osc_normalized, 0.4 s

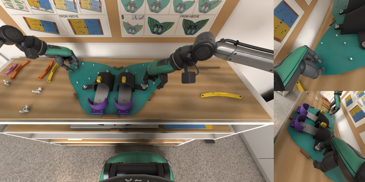R 440 -71 46, 0 0 -100, 36 93 0, 20, tips 15 23 124, 14 73 126, 6 43 74, -10 40 66, -21 39 59. L 566 328 30, 0 1 -100, -71 71 0, 4, tips 16 -33 123, 16 -61 124, 7 -43 72, -10 -41 64, -22 -40 58. Base. Head 0 43. Camera 171 0 388, 57 0 -82, 0 -100 0

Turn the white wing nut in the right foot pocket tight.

[-0.097, 0.085, -0.008, 0.000, 0.000, 0.000, 0.66, 0.000, 0.000, 0.000, 0.004, -0.010, -0.001, 0.000, 0.000, 0.000, 0.000, 0.000, 0.000, 0.000, 0.000, 0.000, 0.000, 0.000, 0.000, 0.000, 0.000, 0.000, 0.84, 0.000, 0.000, 0.000, 0.000, 0.000, 0.000, 0.000, 0.000, 0.000, 0.000, 0.000, 0.000, 0.000, 0.000, 0.000, 0.000, 0.000, 0.000, 0.000, 0.000]
